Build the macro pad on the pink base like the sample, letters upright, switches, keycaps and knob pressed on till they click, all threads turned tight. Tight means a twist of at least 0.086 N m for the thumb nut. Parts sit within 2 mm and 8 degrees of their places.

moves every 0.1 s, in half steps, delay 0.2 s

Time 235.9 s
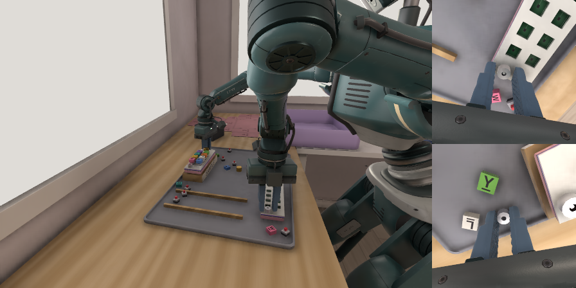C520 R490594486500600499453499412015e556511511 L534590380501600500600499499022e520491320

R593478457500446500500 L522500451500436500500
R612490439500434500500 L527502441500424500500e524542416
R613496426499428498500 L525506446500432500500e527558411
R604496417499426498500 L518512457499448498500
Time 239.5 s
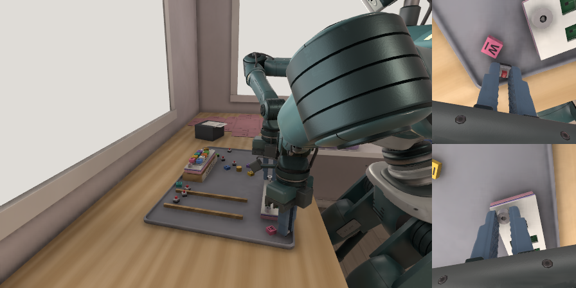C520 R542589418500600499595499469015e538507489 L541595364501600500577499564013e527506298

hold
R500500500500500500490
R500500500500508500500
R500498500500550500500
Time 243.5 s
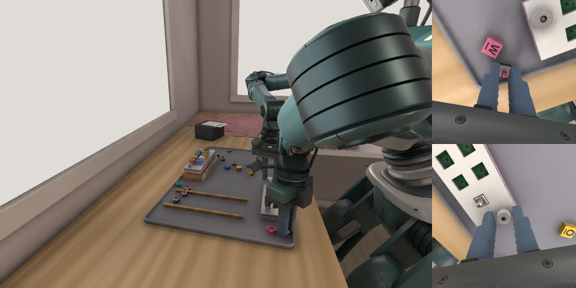C520 R542590418501600499407501538022e542524493 L541595364501600500577499564013e528506298

R501500502499384503500e493474494
R500500500500384500500
R500500500500382500500
R498500501500384500500
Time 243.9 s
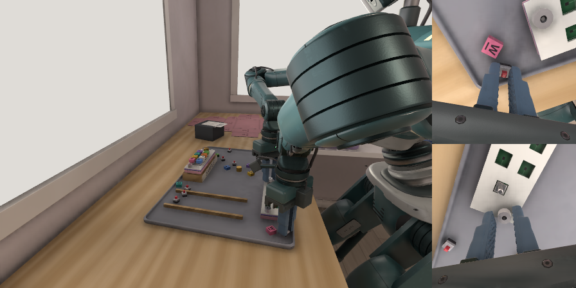C520 R542590418500600499412500452022e541519493 L541595364501600500577499564013e528506298

R500500500498382501500
R500500500498382501500
R500498500499384503500e495476491
R498500501501384502500
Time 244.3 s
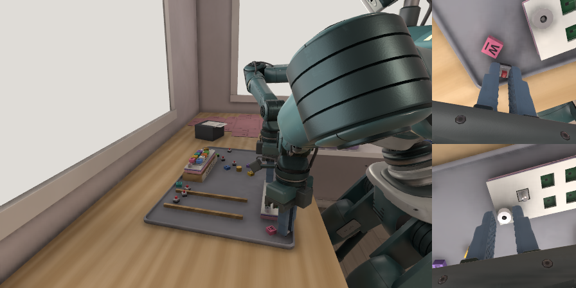C520 R542590418501600499484500401022e540515491 L541595364501600500577499564013e528506298

R498500501500384500500
R500500500500384500500
R499500498498390501500
R500500500500432500500
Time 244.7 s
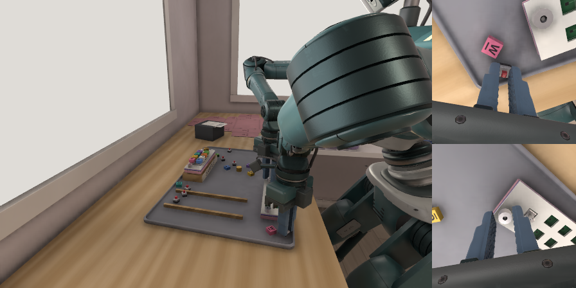C520 R542590419500600500566500425022e539510490 L541595364501600500577499564013e528506298

hold
R500500500
hold
R500500500500508500487e499496498
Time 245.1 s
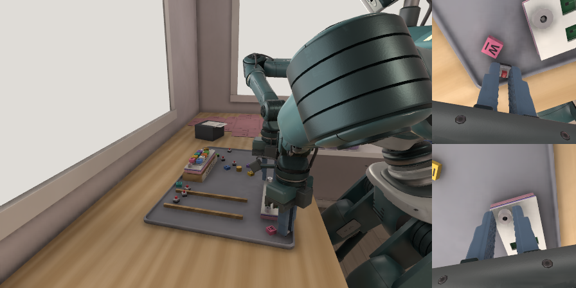C520 R542590419500600500595500469022e538508489 L541595364501600500577499564013e528506298

R500500500500550500500e501502502
R500500500500594500500
R498500501500612500500
R498500501502616499500
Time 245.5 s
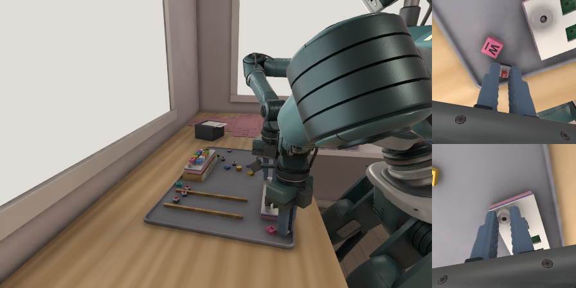C520 R542590418500600500588500453015e538508489 L541595364501600501577499564013e528506298

R498500501502618499500e503518503
R498500501500618500500
R498500501500618500500
R498500501502618499500e504520505
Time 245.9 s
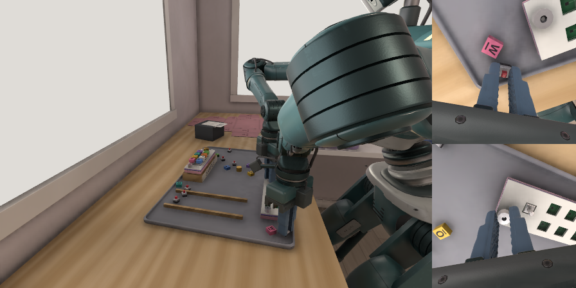C520 R542590418501600500521500402015e539512490 L541595364501600500577499564013e527506298

R498500501502616499500
R499500503502618499500
R501500502500616500500e507518506
R501500502502616499500
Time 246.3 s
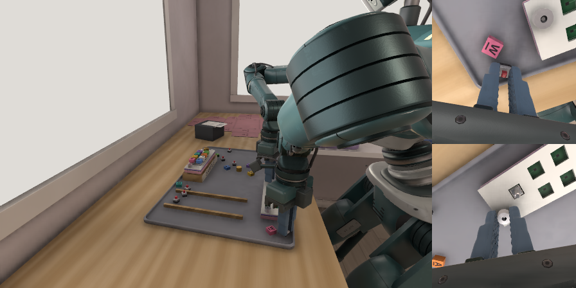C520 R542590418501600499437500423015e540517492 L541595364501600500577499564013e527506298

R501500502501618497500
R501500502501618497500
R501500502501616497500e507518506
R501500502501618497500
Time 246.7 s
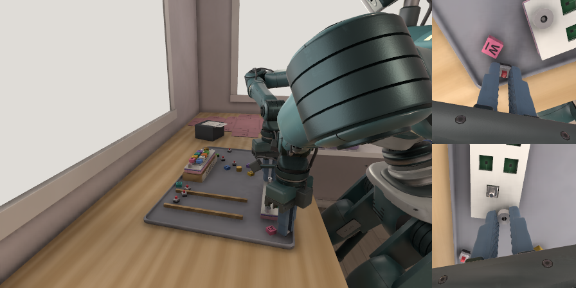C520 R542590418500600499400500501015e542522493 L541595364501600500577499564013e528506298

R503500501502618499500
R503500501502616499500
R502500499501618497500
R502500499501618497500e507522502
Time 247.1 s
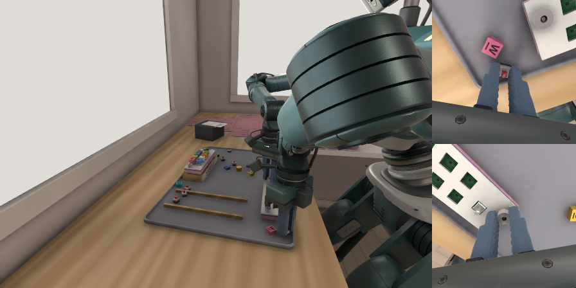C520 R542590418500600499438501579015e543527494 L541595364501600500577499564013e528506298

R502500499499616498500
R502500499499616498500
R500500500501616497500
R500500500501600497510e506518498
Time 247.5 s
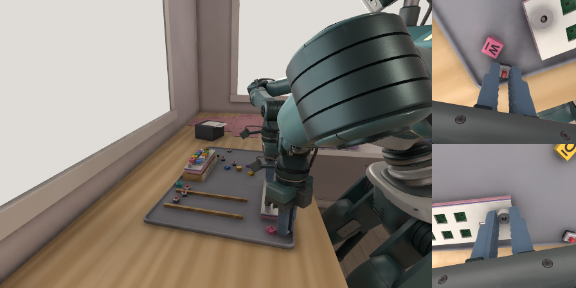C520 R542590418499600499523501597015e545533494 L541595364501600500577499564013e528506298

R499500498500518500507
R499500498500430500500
R502500499500390500500
R502500499498384501500
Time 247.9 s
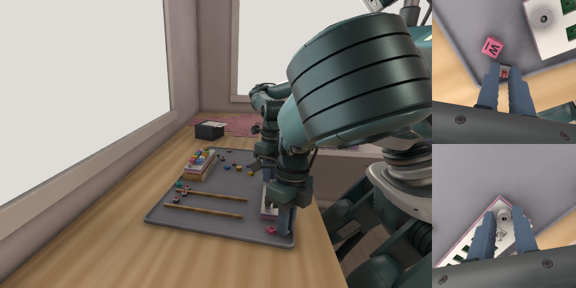C520 R542590418500600499572501569022e547536494 L541595364501600500577499564013e528506298

R500500500498382501500
R500500500499384503500e489468500
R500500500499384503500
R500500500500382500500
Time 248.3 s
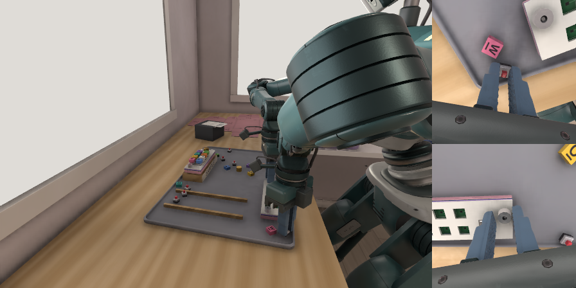C520 R542590418500600499494501600022e545531494 L541595364501600500577499564013e528506298

R500500500500382500500
R502500499498384501500
R503500501498382501500
R501500502500384500500
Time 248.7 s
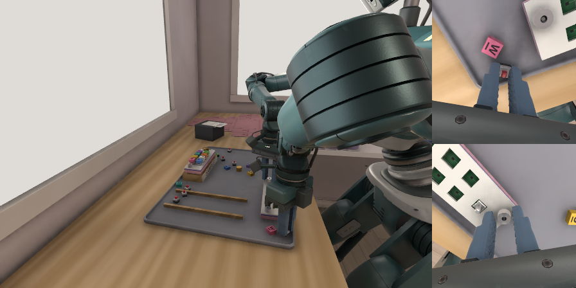C520 R542590418500600499419501558022e543525494 L541595364501600500577499564013e528506298

R500500500501384502500e490474491
R500500500498382501500
R498500501498384501500
R498500501498384501500
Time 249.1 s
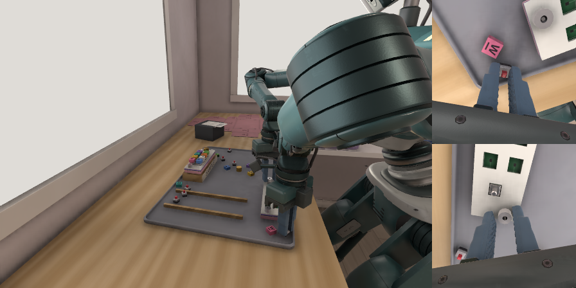C520 R542590418500600499404500472022e541520493 L541595364501600500577499564013e528506298

R500500500500384500500e493476492
R500500500500384500500
R500500500501384502500
R500500500499382503500
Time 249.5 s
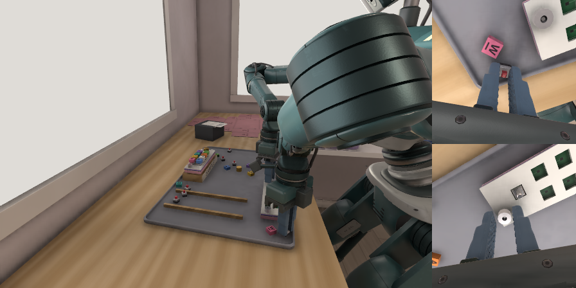C520 R542590418501600499461500408022e540515492 L541595364501600500577499564013e528506298

R500500500498382501500
R498500501500384500500e495472491
R498500501500384500500
R500500500500392500500
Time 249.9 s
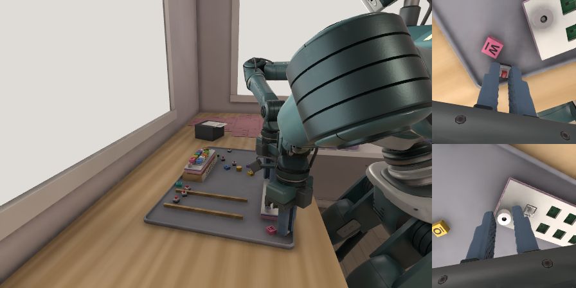C520 R542590418500600500548500412022e539511490 L541595364501600500577499564013e527506298

R500500500498434501500
R500500500500476500500
hold
hold
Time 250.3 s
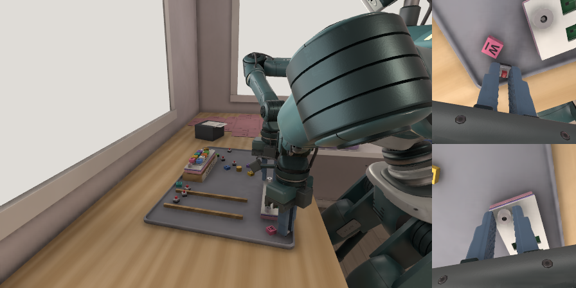C520 R542590418500600500594500466022e538507489 L541595364501600500577499564013e527506298

R500500500500552500487
R500500500500600500500
R500500500500616500500
R500500500502618499500e503516508
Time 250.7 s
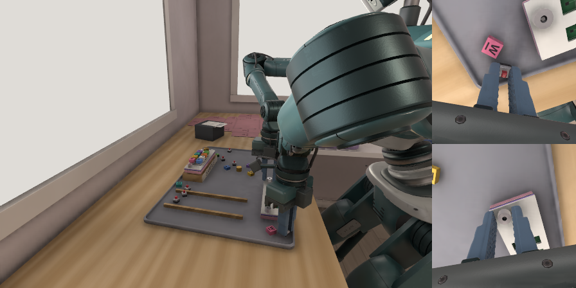C520 R542590419500600500589500454016e538508489 L541595364501600500577499564013e527506298

R500500500501618497500
R500500500500616500500
R500500500500616500500
R500500500501616497500e505518507
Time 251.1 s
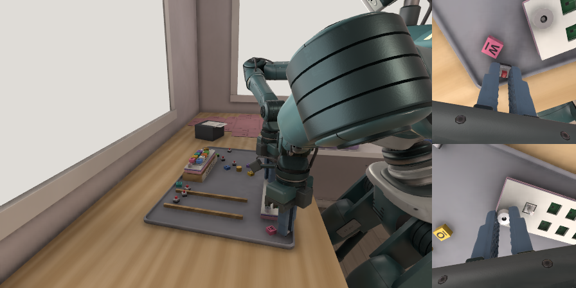C520 R542590418501600500519500402014e539512490 L541595364501600501577499564013e527506298

R500500500501618497500
R500500500502616499500
R501500502502618499500
R501500502502616499500e507520506
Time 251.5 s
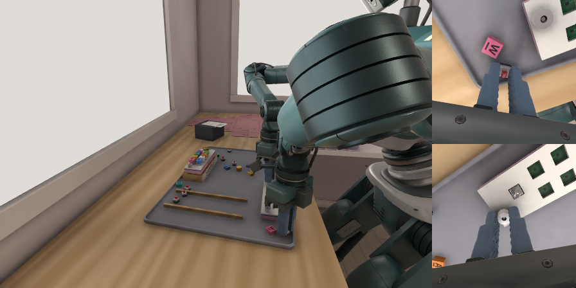C520 R542590418501600499436500423014e540517492 L541595364501600500577499564013e528506298

R501500502502616499500
R500500500502618499500
R500500500501616497500e506520504
R500500500499618498500
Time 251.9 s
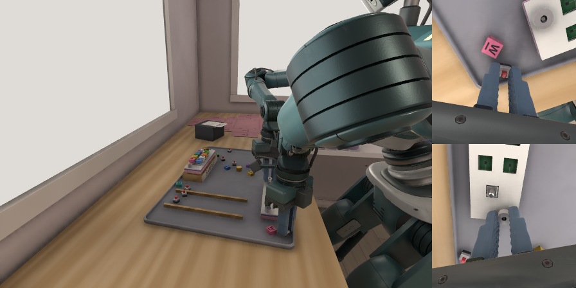C520 R542590418500600499400500502014e542522493 L541595364501600501577499564013e528506298

R500500500500616500500
R500500500502616499500
R500500500501616497500e507520502
R500500500499616498500
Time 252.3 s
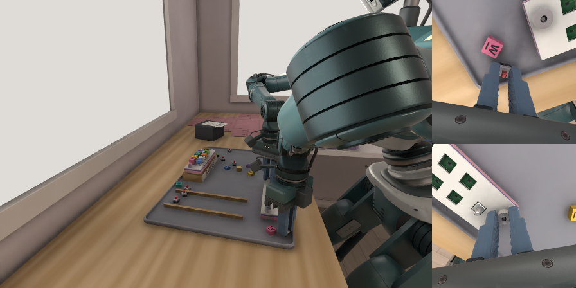C520 R542590418500600499439501580014e544527494 L541595364501600500577499564013e528506298

R500500500500618500500
R500500500500618500500
R500500500499616498500e509522501
R500500500499600498510
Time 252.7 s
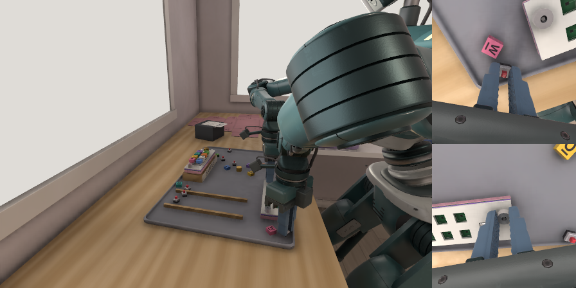C520 R542590418499600499524501597014e546533494 L541595364501600500577499564013e528506298

R499500498500518500508
R499500498500430500500
R500500500500390500500
R500500500500382500500
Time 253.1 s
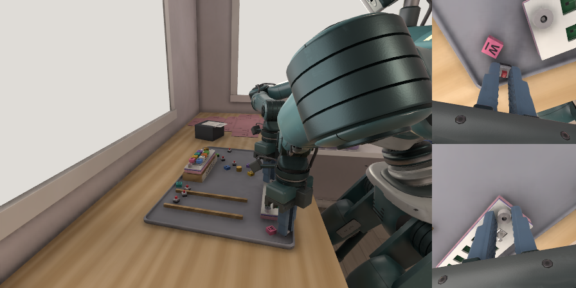C520 R542590418499600499573501569022e547536494 L541595364501600500577499564013e528506298

R502500499500382500500
R502500499498382501500e489468500
R500500500498382501500
R500500500499384503500
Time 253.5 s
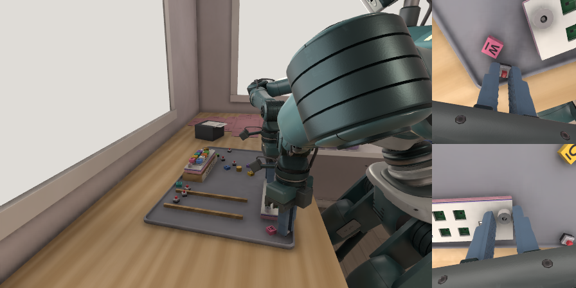C520 R542590418500600499495501600022e545531494 L541595364501600500577499564013e528506298

R500500500499384503500
R500498500500384500500
R501500502500382500500
R500500500498384501500e492470496
